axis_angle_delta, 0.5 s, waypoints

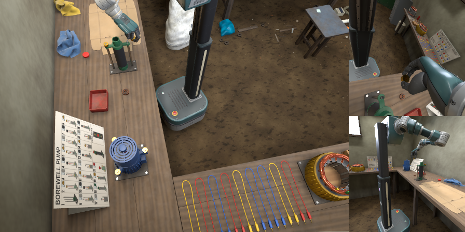R 334 -12 1102, -1 0 -100, -56 83 1, 16, tips 14 31 124, 24 61 125, 6 63 125, -10 43 56, -22 42 51. Base. Camera 585 867 2036, -22 -37 -90, -88 47 3

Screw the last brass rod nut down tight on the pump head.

position: 0.0 0.0 0.0; gripper: 0.1; thumb: 0.2 2.1 -0.7; index: -0.2 -1.3 -0.5; middle: 0.0 -1.0 -0.4; ring: 0.0 -0.1 0.0; little: 0.0 0.0 0.0
base: -0.4 -2.7 0.9
